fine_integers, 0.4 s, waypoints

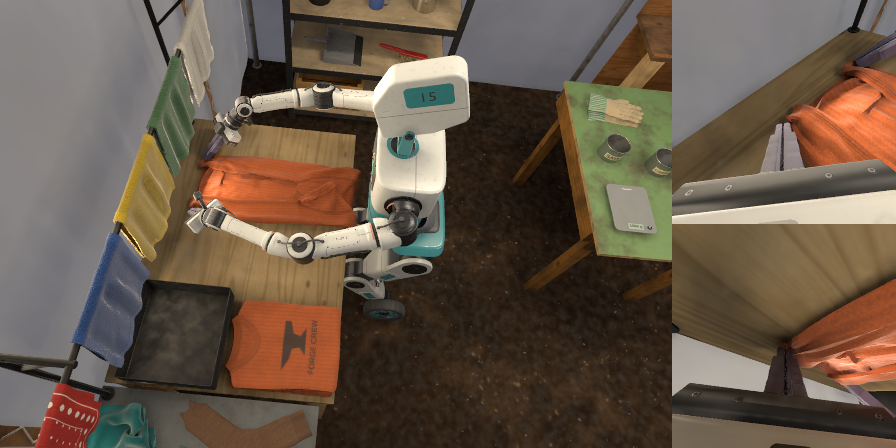R 778 -136 825, 57 42 -70, -59 81 0, 2. L 777 121 823, 57 -42 -71, -59 -81 0, 2. Base. Camera 264 866 2304, -1 -46 -89, -99 -9 6
77843,-13568,82496,-7324,22564,3116,206,77747,12054,82334,25711,-8328,10591,184,0,0,0

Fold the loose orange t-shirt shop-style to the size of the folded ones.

77837,-13568,82502,-7312,22565,3106,1806,77868,12114,82334,25717,-8312,10576,1784,3,0,0
